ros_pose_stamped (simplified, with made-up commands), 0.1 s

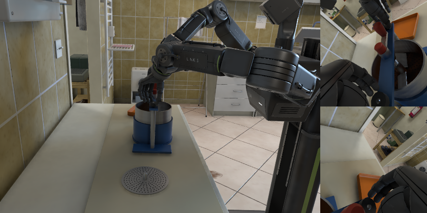R 538 -58 1001, 0 0 -100, 56 -83 0, 27, tips 13 20 105, 18 60 105, 3 60 106, -10 61 102, -23 61 92. L 536 139 1001, 0 0 -100, -56 83 0, 28, tips 13 -19 104, 18 -60 105, 3 -60 105, -10 -61 102, -23 -61 91. Base. Camera 538 997 1275, -3 -95 -32, -100 1 4
right_pose: {position: {x: 0.5376, y: -0.0585, z: 1.0013}, orientation: {x: -0.955, y: -0.295, z: -0.001, w: 0.001}}
right_gripper: {position: 0.0269}
right_thumb: {thumb_x: 0.0127, thumb_y: 0.0204, thumb_z: 0.1049}
right_index: {index_x: 0.0176, index_y: 0.0596, index_z: 0.1055}
right_middle: {middle_x: 0.0034, middle_y: 0.0602, middle_z: 0.1058}
right_ring: {ring_x: -0.0104, ring_y: 0.0608, ring_z: 0.1023}
right_little: {little_x: -0.0233, little_y: 0.0614, little_z: 0.0920}
left_pose: {position: {x: 0.5361, y: 0.1390, z: 1.0010}, orientation: {x: -0.294, y: 0.956, z: 0.000, w: 0.001}}
left_gripper: {position: 0.0281}
left_thumb: {thumb_x: 0.0126, thumb_y: -0.0192, thumb_z: 0.1044}
left_index: {index_x: 0.0176, index_y: -0.0602, index_z: 0.1050}
left_middle: {middle_x: 0.0034, middle_y: -0.0597, middle_z: 0.1050}
left_ring: {ring_x: -0.0104, ring_y: -0.0609, ring_z: 0.1023}
left_little: {little_x: -0.0228, little_y: -0.0615, little_z: 0.0914}
base: {forward: 0.0000, left: 0.0000, turn_left: 0.000}

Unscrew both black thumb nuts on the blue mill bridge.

right_pose: {position: {x: 0.5375, y: -0.0592, z: 0.9992}, orientation: {x: -0.955, y: -0.295, z: -0.002, w: 0.002}}
right_gripper: {position: 0.0086}
right_thumb: {thumb_x: 0.0127, thumb_y: 0.0243, thumb_z: 0.1043}
right_index: {index_x: 0.0176, index_y: 0.0563, index_z: 0.1054}
right_middle: {middle_x: 0.0034, middle_y: 0.0562, middle_z: 0.1052}
right_ring: {ring_x: -0.0104, ring_y: 0.0554, ring_z: 0.1023}
right_little: {little_x: -0.0233, little_y: 0.0574, little_z: 0.0920}
left_pose: {position: {x: 0.5360, y: 0.1393, z: 0.9979}, orientation: {x: -0.294, y: 0.956, z: 0.000, w: 0.001}}
left_gripper: {position: 0.0226}
left_thumb: {thumb_x: 0.0126, thumb_y: -0.0206, thumb_z: 0.1044}
left_index: {index_x: 0.0177, index_y: -0.0565, index_z: 0.1052}
left_middle: {middle_x: 0.0034, middle_y: -0.0562, middle_z: 0.1050}
left_ring: {ring_x: -0.0104, ring_y: -0.0560, ring_z: 0.1023}
left_little: {little_x: -0.0228, little_y: -0.0571, little_z: 0.0914}
base: {forward: -0.0001, left: 0.0001, turn_left: 0.000}
